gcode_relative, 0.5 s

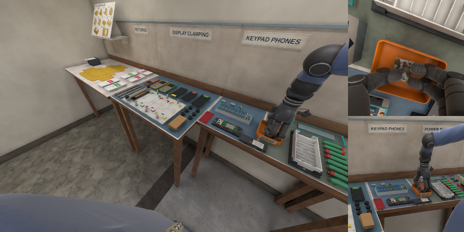R 729 -159 14, 0 -1 -100, -99 -15 0, 12, tips 0 -19 159, 15 17 161, -15 13 159. Camera 127 41 471, 64 41 -65, 53 -85 -1

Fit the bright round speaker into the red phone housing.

G91 G1 X0.5 Y-0.2 Z12.4 A0.0 B0.0 C0.0 S12.1
M100 (thumb) 0.0 0.7 -1.0
M100 (middle) 0.0 1.1 0.2
